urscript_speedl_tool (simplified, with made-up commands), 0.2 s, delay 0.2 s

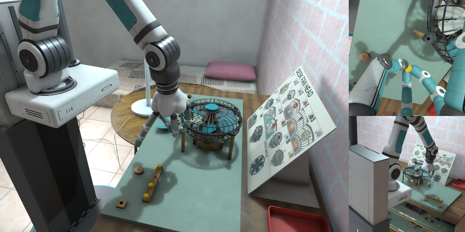R -2 421 607, 11 99 12, 74 0 -68, 7, tips 0 -9 143, 113 -36 129, 7 11 145, -7 10 145, -111 -36 130. Base. Camera 567, 0 52 85, 100 0 0

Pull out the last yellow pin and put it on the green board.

speedl(in_tool([-0.166, -0.021, 0.020, 0.35, 0.09, -1.58]), a=5)
rq_move(209)
set_thumb([0.000, 0.000, 0.000])
set_index([0.000, 0.000, 0.000])
set_middle([0.000, 0.000, 0.000])
set_ring([0.000, 0.000, 0.000])
set_little([0.000, 0.000, 0.000])
set_base([0.000, 0.000, 0.00])
